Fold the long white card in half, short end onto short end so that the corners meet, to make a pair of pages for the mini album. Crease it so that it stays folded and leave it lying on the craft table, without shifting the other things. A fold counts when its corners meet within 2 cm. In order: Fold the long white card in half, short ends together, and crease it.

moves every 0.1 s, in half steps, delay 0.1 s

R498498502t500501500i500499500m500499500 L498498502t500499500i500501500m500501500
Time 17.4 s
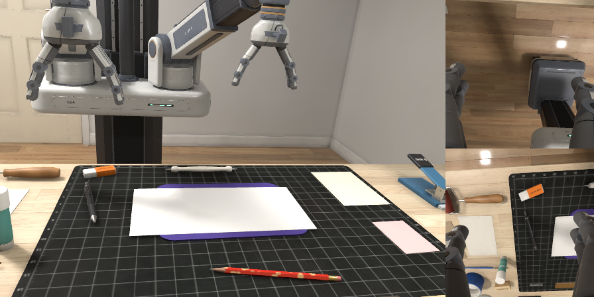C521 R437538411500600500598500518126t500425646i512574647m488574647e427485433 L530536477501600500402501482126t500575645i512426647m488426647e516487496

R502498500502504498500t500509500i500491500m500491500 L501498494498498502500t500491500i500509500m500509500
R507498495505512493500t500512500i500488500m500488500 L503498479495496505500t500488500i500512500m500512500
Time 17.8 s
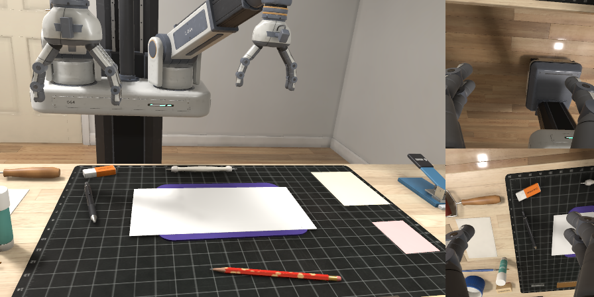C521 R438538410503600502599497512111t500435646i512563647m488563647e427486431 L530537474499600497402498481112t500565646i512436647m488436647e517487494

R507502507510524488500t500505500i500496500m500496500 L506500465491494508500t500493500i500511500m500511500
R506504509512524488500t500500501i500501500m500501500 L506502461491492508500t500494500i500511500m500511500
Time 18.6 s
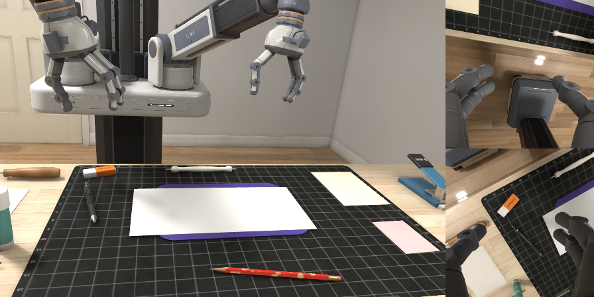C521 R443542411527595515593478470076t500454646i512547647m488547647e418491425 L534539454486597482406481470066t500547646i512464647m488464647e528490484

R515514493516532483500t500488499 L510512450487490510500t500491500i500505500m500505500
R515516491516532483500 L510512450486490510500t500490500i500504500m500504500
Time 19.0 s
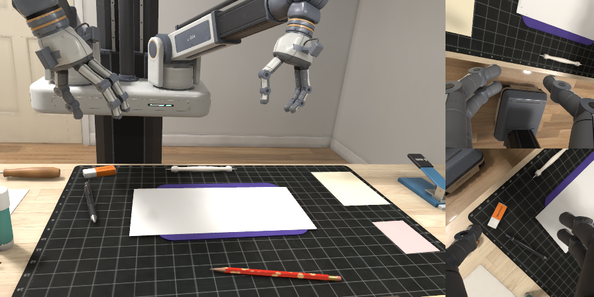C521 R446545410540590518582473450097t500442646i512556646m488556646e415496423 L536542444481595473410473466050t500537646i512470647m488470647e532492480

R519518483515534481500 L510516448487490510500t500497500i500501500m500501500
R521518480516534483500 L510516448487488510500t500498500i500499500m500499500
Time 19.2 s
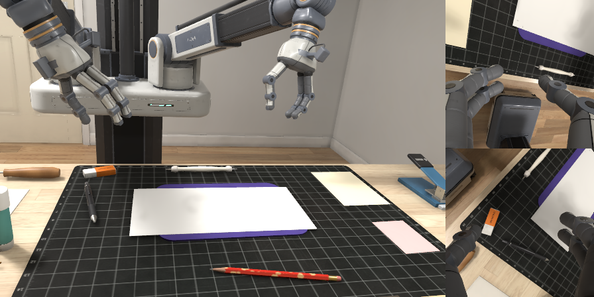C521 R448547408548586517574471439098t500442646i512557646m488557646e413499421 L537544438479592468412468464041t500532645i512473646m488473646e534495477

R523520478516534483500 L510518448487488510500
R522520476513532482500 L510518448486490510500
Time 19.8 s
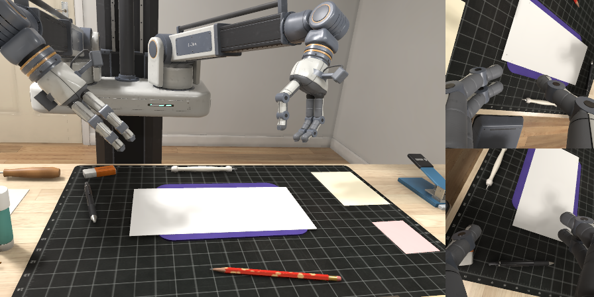C521 R456554400567573510542473413098t500442646i512557646m488557646e409512418 L540551421473584453421453461042t500530646i512471647m488471647e541504470

R526522471514530484500 L509520454487490510500
R526520471514530484500 L509520456487490508500
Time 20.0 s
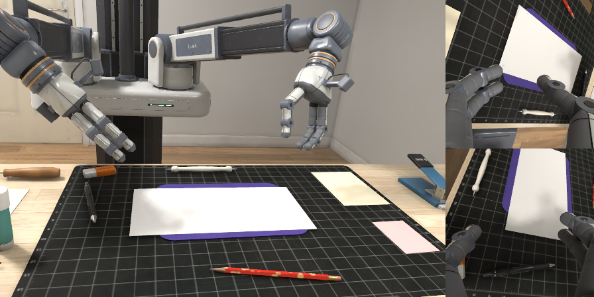C521 R459557396572569506531476408098t500442646i512557646m488557646e409517417 L541553416471581449425448460042t500530646i512471647m488471647e543508467

R524520474512528486500 L509520458489490508500
R524520474512528486500 L509520458489490508500
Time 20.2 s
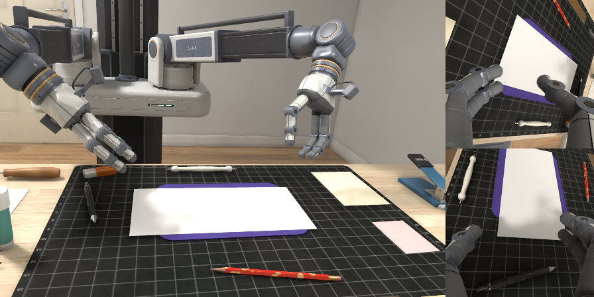C521 R463560392577563501517480404098t500442646i512557646m488557646e409523417 L543556410470577444428443459042t500530646i512471647m488471647e545513464

R524522474512528486500 L508520460489492508500
R522520476512526486500 L508520460489492508500
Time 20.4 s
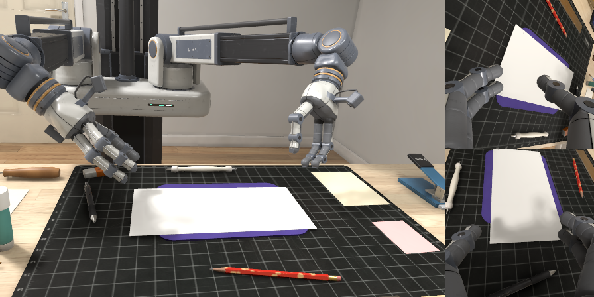C521 R465562390580560497509483402098t500442646i512557646m488557646e410525417 L543558406470575441431440459042t500530646i512471647m488471647e545515463

R519518481510522488500 L507516466491492508500
R516514483509518490500 L506514473493494507500
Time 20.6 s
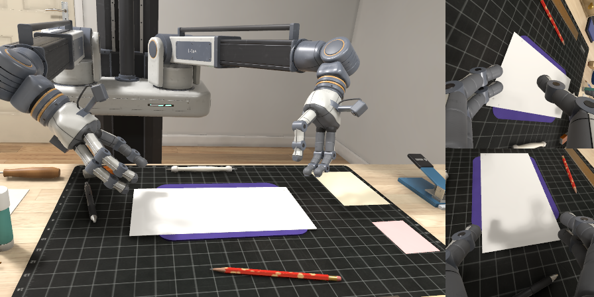C521 R468565387582556491498488401098t500442645i512557646m488557646e411530417 L544560401469571437434436459042t500530646i512471647m488471647e547520460

R512510488505514493500 L503510479495496505500
R509508492503512495500 L502506486494496503500
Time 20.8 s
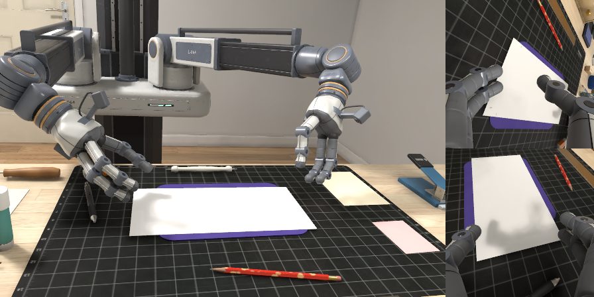C521 R469565385583555489493490401098t500442645i512557646m488557646e411532417 L545562399469570436436434460042t500530646i512471647m488471647e548521459

R506504497503508495500 L501502492
L502500498
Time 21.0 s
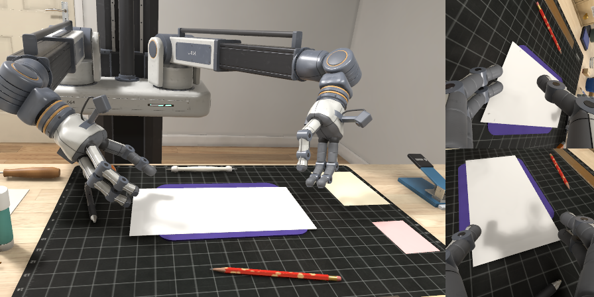C521 R470567385583554486489492401098t500442645i512557646m488557646e412533417 L545562398469569434437433460042t500530646i512471647m488471647e548523458

R498496502
hold
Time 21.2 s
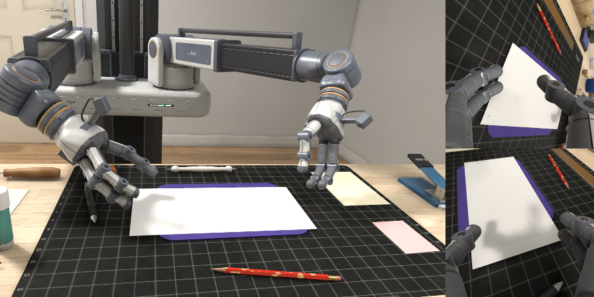C521 R470567384584553486488492401098t500442645i512557646m488557646e412534418 L545563397469568434437433460042t500530646i512471647m488471647e548523458

L498496502
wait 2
R498494502 L496494503
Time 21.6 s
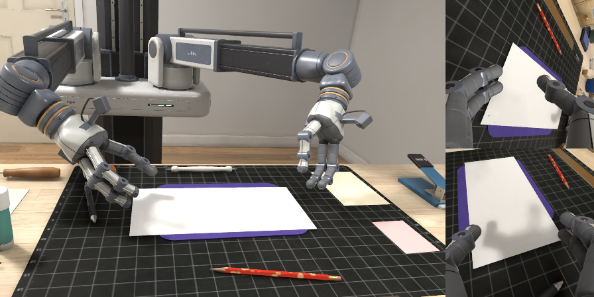C521 R470567385584553486488492401098t500442646i512557646m488557646e412534418 L545563397469568434437433460042t500530646i512471647m488471647e548523458

hold
L498494502
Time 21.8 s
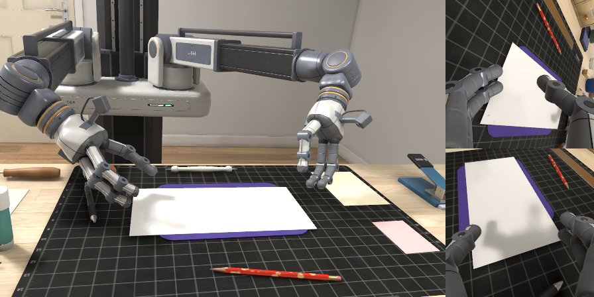C521 R470566385584553486488492401098t500442646i512557646m488557646e412534418 L545562398469568434437433460042t500530646i512471647m488471647e548523458

hold
hold
R513510504498500500500 L499510496
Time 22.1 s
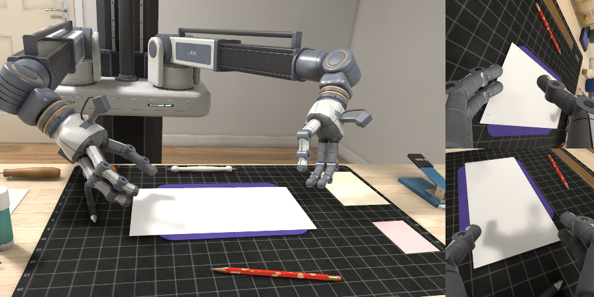C521 R470566385584553486488492401098t500442646i512557646m488557646e412534418 L545562398469568434437433460042t500530646i512471647m488471647e548523458

R525526504 L501524492
R527532504 L501528492
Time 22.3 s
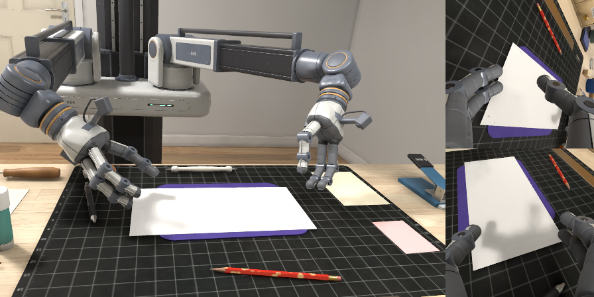C521 R472568385584553486489492401098t500442645i512557646m488557646e413534418 L545564397469568434437433460042t500530646i512471647m488471647e548523458

R519528503 L501524494
R509524503 L500522498
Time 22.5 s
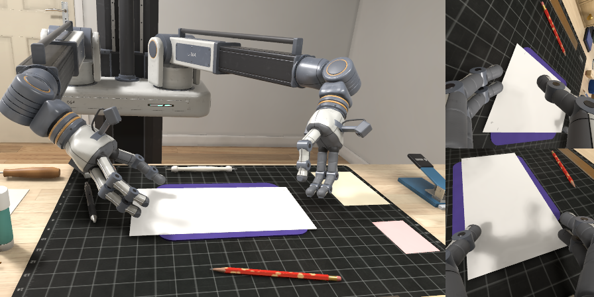C521 R474572385584553486488492401098t500442646i512557646m488557646e415537418 L545567396469568434437433460042t500530646i512471647m488471647e548526457

R502522502 L498520500
R498520500 L498516502
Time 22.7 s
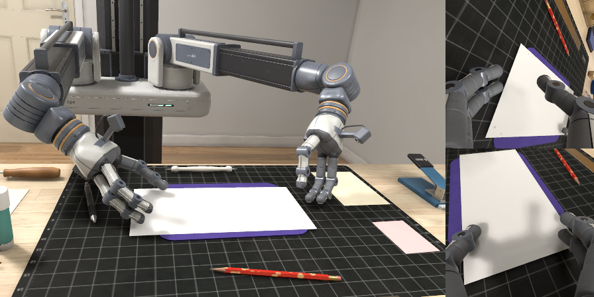C521 R475574385584553486488491401098t500442646i512557646m488557646e416540418 L545570396469568434437433460042t500530646i512471647m488471647e548529456

R496516503 L498512502
R496510503
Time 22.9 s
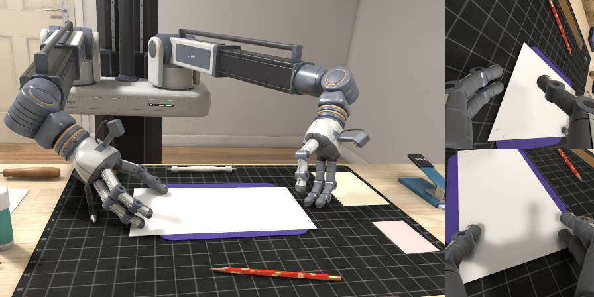C521 R475576385584553486488492401098t500442645i512557646m488557646e416542418 L545571396469568434437433460042t500530646i512471647m488473646e548530456

L498504500
Lm500496501
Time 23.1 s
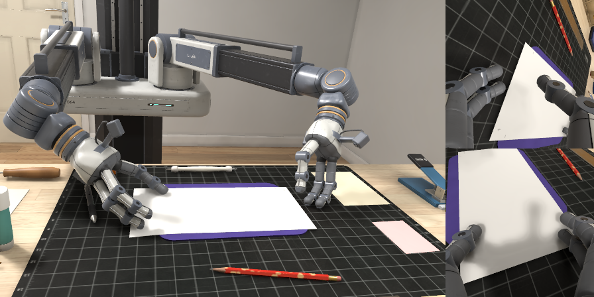C521 R475576385584552486488493401097t500443645i512557646m488557646e416543418 L545572396469568434437433460041t500530646i512471647m488474646e548531456

Lm500495501
R498508500496498503500 Lm500494502
L491500497m500493502
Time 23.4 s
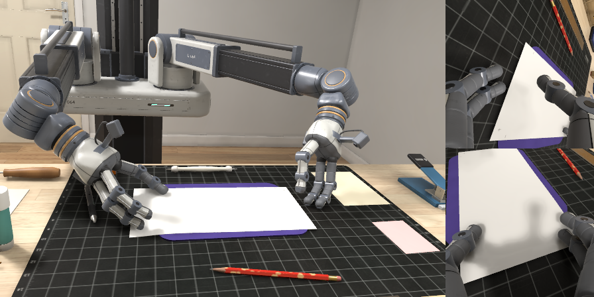C521 R475576385584552486488493401097t500443645i512557646m488557646e416543418 L545572396469569434437433460040t500530646i512471647m488475646e548531456

Rt500498500 L487498496m500492502
L481498497
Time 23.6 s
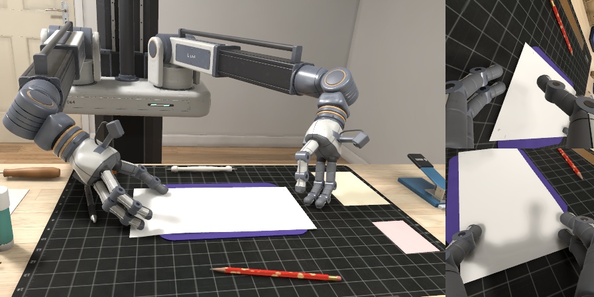C521 R475576385584552486488493401097t500443645i512557646m488557646e416543418 L545571396469569434437433460041t500530646i512471647m488474646e547531456

L481500497m500492501
L481500497m500493501
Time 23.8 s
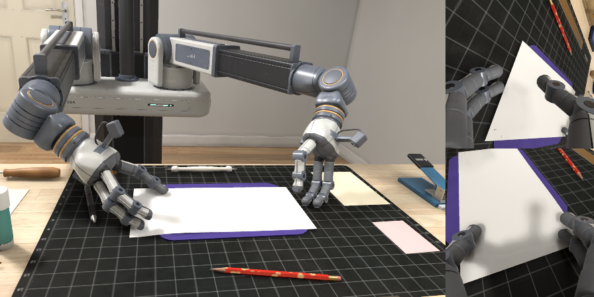C521 R475576385584552486488493401097t500442645i512557646m488557646e416543418 L544571395469569434437433460042t500530646i512471647m488473646e547531456

L481500497m500493501
L484492499499500504500
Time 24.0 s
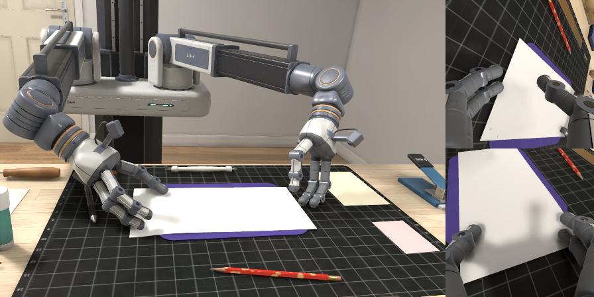C521 R475576385584552486488493401097t500442645i512557646m488557646e416543418 L542571395469569434437433460042t500530646i512471647m488471646e545530456

Rt500498500 L488484498497500507500
L494476499495500507500
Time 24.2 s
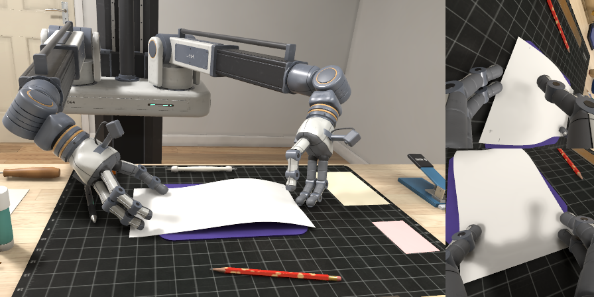C521 R475576385584552486488493401097t500442645i512557646m488557646e416543418 L540571395469568434437433460043t500530646i512471647m488469647e544530456

L498470500495500507500m500499500
L498466502495500507500m500502500
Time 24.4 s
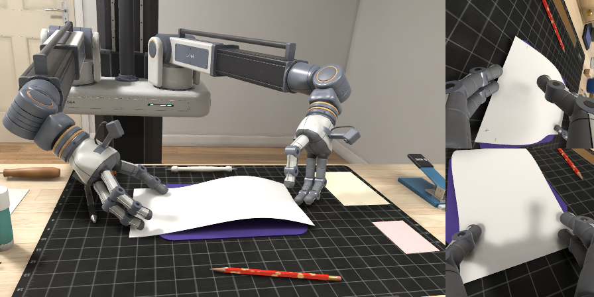C521 R475576385584552486488493401098t500442645i512557646m488557646e416543418 L540569395467566433439431461045t500530646i512471647m488465647e544529456

Rt500498500 L496464501495500507500m500503500
Rm500500501 L494462501495504507500m500504500
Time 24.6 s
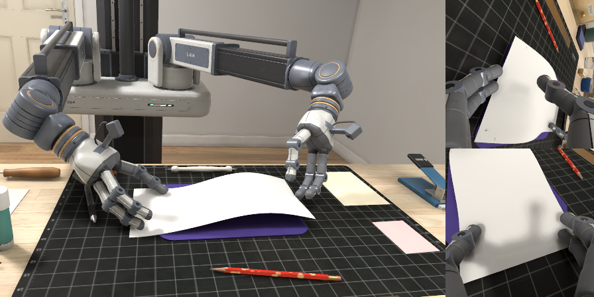C521 R475576385584552486488493401098t500442645i512557646m488557646e416543418 L540565395466564432441429462045t500530646i512471647m488465647e545528457

L492460501495508507500m500504500
L490458500495510507500m500504499
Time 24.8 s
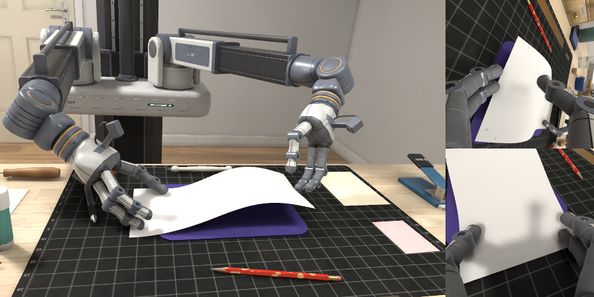C521 R475576385584552486488493401098t500442646i512557646m488557647e416543418 L539562395463562431442427464044t500530646i512471647m488467648e546526457

L486458498495510507500m500504499
L481458497497510505500
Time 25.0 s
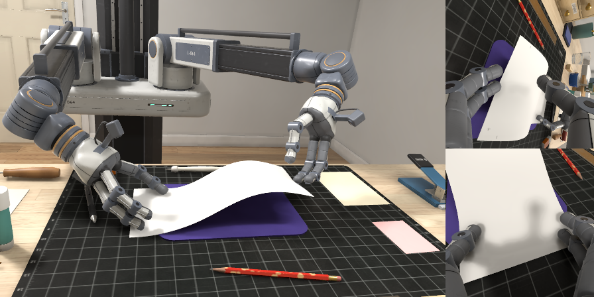C521 R475576385584552486488493401098t500442646i512557646m488557647e416543418 L538557395460560431443425467043t500530646i512471647m488469647e547523457

L475458496498512502500m500503499
Rm500500499 L469460495500512500500
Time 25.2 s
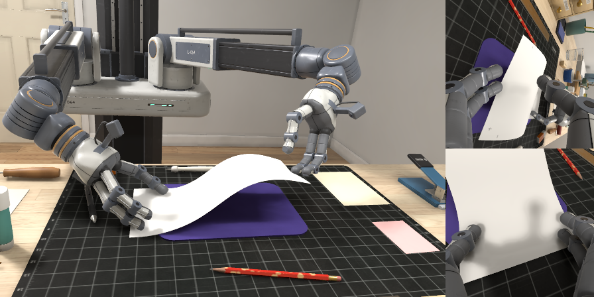C521 R475576385584552486488493401098t500442646i512557646m488557647e416543418 L536553395456559432443423470042t500530646i512471647m488471647e547520456

L467462495500510498500
L463464494500510500500
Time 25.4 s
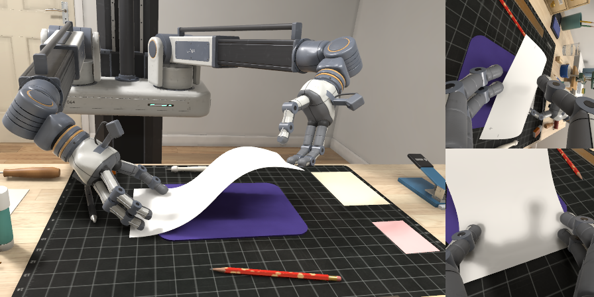C521 R475576385584552486488493401098t500442646i512557646m488557647e416543418 L533549394453559434442423473042t500530646i512471647m488472646e546517455

L458464493498510500500
L454464493498510500500m500500501
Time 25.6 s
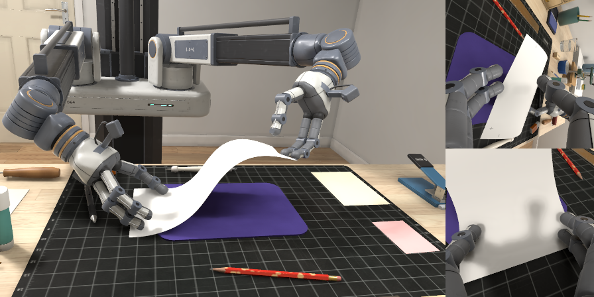C521 R475576385584552486488493401098t500442646i512557646m488557646e416543418 L529546394451559436441423475042t500530646i512471647m488472646e544514453

L452466494498510500500
L450466492500512500500m500499501
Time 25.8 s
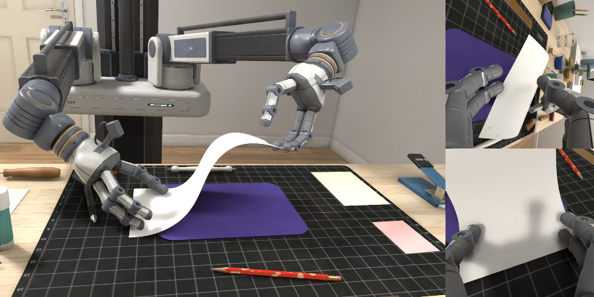C521 R475576385584552487488493401098t500442646i512557646m488557646e416543418 L525542393449558437440423478042t500530646i512471647m488472646e542511452

L448468490500512500500
L446468491500510500500
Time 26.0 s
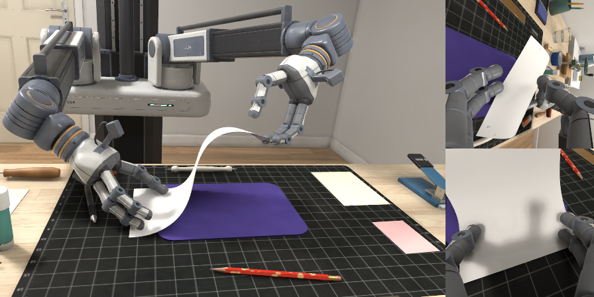C521 R475576385584552487488493401098t500442646i512557646m488557646e416543418 L520539392446558439439423480042t500530646i512471647m488472647e538508450

L444466491498510500500
Rt500498500 L446464493498510500500
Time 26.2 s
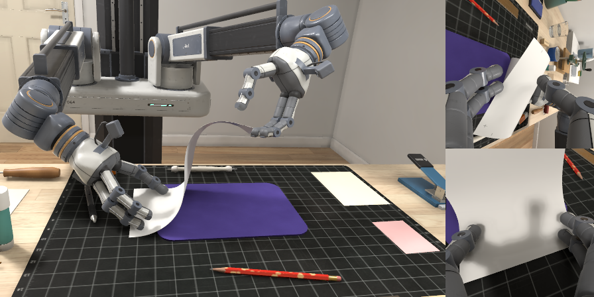C521 R475576385584552487488493401098t500442646i512557646m488557646e416543418 L514536391444558441438423482042t500530646i512471647m488472647e535506448

Rm500500501 L446464493498510500500
L448468492500510500500m500499499
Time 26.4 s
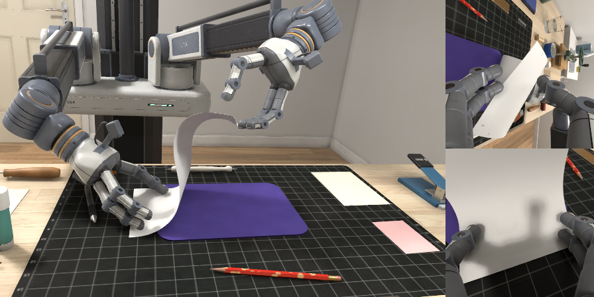C521 R475576385584552487488493401098t500442646i512557646m488557646e416543418 L507532390442558443437423486042t500530646i512471647m488472647e529501446

L446474491500512500500
L446486491500512500500
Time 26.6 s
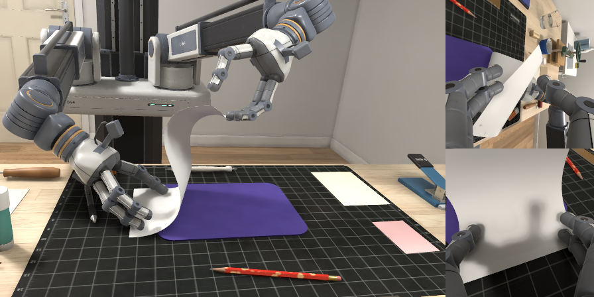C521 R475576385584552487488493401098t500442646i512557646m488557647e416543418 L503529389440558445437423488042t500530646i512471647m488472647e527500445

L446496491498510500500
L448502492498510500500
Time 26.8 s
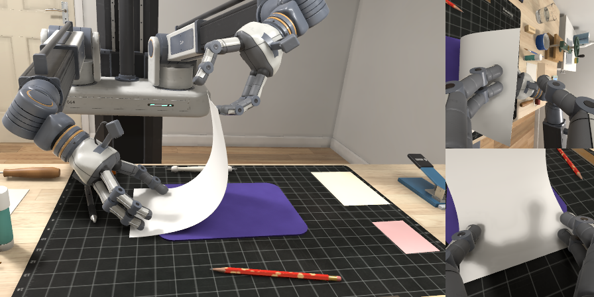C521 R475576385584552486488493401098t500442646i512557646m488557647e416543418 L497528388438558447436423490042t500530646i512471647m488471646e524499443

Rm500500499 L450508492498510500500
L456520493500508500500
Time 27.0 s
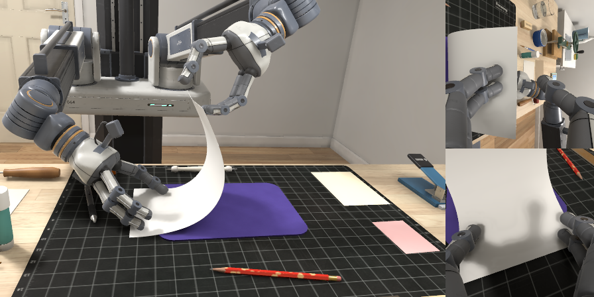C521 R475576385584552486488493401098t500442646i512557646m488557647e416543418 L492528388436558449436423493042t500530646i512471647m488471646e520499441

L463534494500506500500
L469550497500506500500
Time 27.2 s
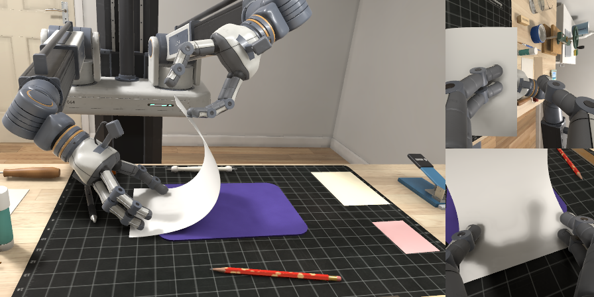C521 R475576385584552486488493401098t500442646i512557646m488557647e416543418 L487530387435558451436423495042t500530646i512471647m488471646e517501439

L475558498
L486542498500502500500
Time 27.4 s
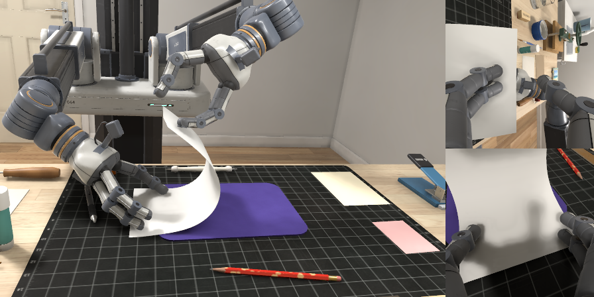C521 R475576385584552487488493401098t500442646i512557646m488557646e416543418 L484535386434558453436423496042t500530646i512471647m488471646e514505438

L494516499
hold
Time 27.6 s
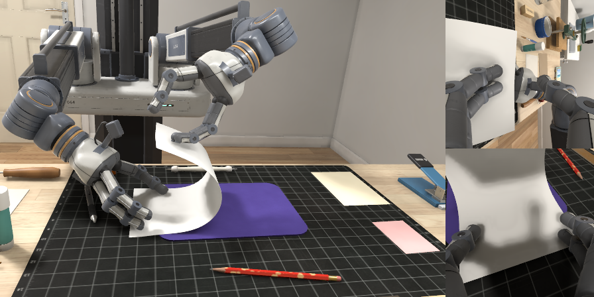C521 R475576385584552487488493401098t500442646i512557646m488557646e416543418 L482540386433558453436423497042t500530646i512471647m488471646e513510438

hold
Lm500500501
hold
Rm500500501
hold
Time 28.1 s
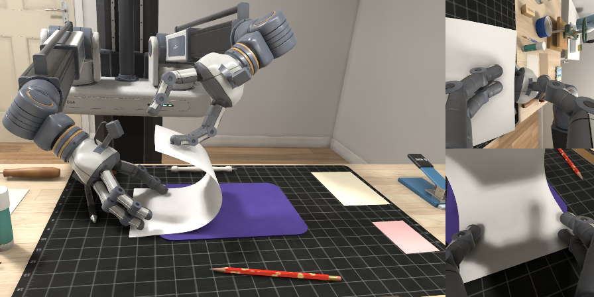C521 R475576385584552487488493401098t500442646i512557646m488557647e416543418 L482540386433558453436423497042t500530646i512471647m488471647e513510438

hold
L494512499t500491500i500508500m500509500
L489526496t500496499i500503499m500503499
L485536496500500498500t500486496i500510497m500511497
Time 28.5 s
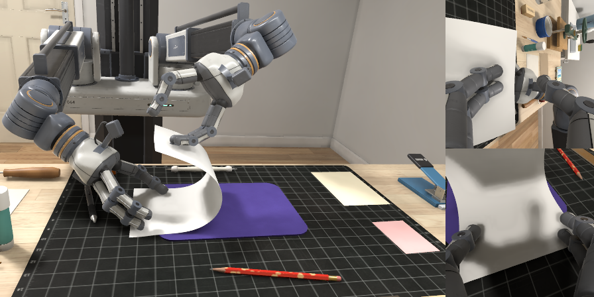C521 R475576385584552486488493401098t500442646i512557646m488557647e416543418 L481542386433558453436423497035t500526646i512474647m488475647e512512437

R496506503 L487536496t500495500i500505500m500505500
R494494501t500498499 L488540498499500494500i500503501m500503501
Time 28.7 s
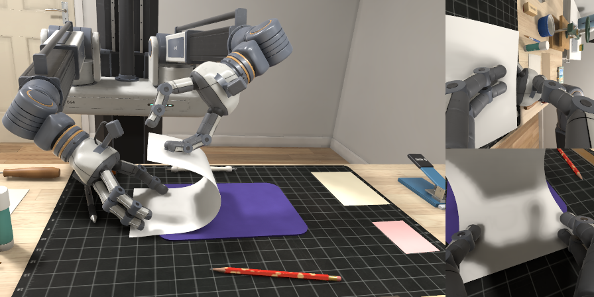C521 R475576385584552486488493401098t500442646i512557646m488557647e416543418 L480545385433558453436424497029t500523645i512477646m488477646e511514437

R486480498m500500499 L489540498501500492500t500500502i500502502m500501502
R458474493 L490540500500500490500t500496499i500503499m500503499
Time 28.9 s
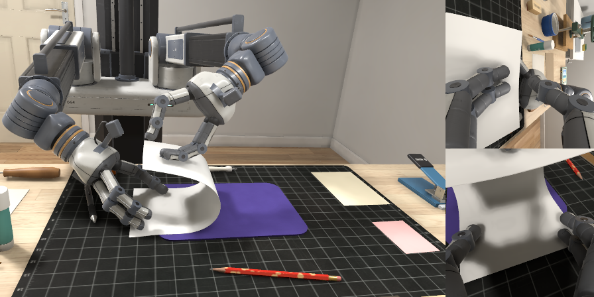C521 R475576385584553486488493401098t500442646i512557646m488557647e416542418 L479550385434559453434425497023t500520645i512480646m488481646e510517437

R436476490t500501500 L490538502500500488500t500484494i500512496m500512496
R427482488 L488536502500500488500t500500501i500501500m500501500
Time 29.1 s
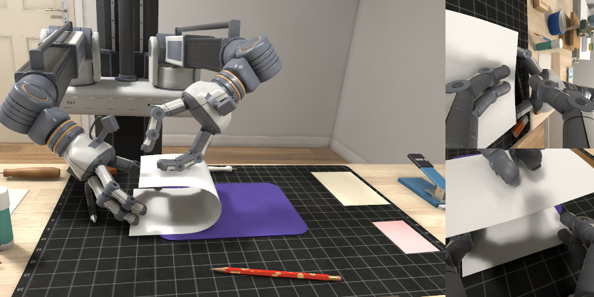C521 R471574384584553486489492401100t500440645i512557646m488557647e413540417 L478554384436561453432427497021t500519645i512481646m488482647e508520437

R435484488 L488538500502500486500t500504502m500497502
R456484493 L486542500501500484500t500508503m500493503
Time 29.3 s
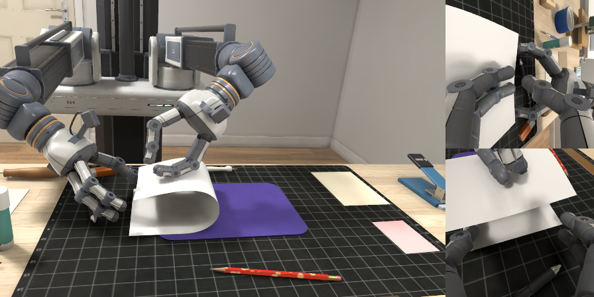C521 R464572383584553486489492401099t500441645i512557646m488557646e407539416 L477558384439564453429430497007t500511643i512486644m488488644e506522437

R475486498 L484544499499500484500m500494502
R490488500 L488540500500500486500
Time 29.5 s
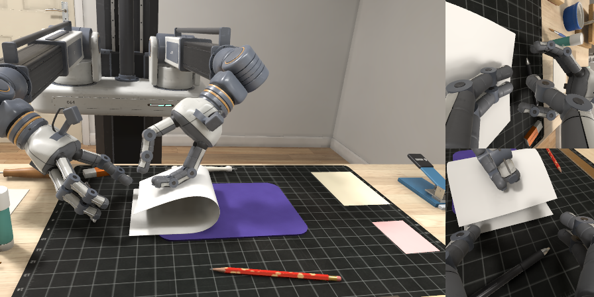C521 R458571382584553486489491401099t500441645i512557646m488557646e402537416 L476563384443568454425434497017t500518645i512483646m488483647e503524437

R494490499 L492534501500500490500m500497500
R498492500 L494528503
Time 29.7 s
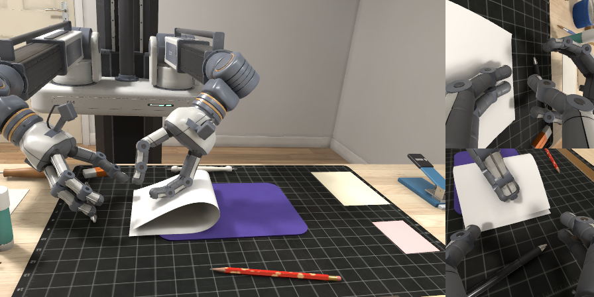C521 R457570382584553486489491401099t500441645i512557646m488557646e401536415 L474568384446570454422438497020t500519646i512482646m488481647e500526437

L498522500
L500510500m500500499
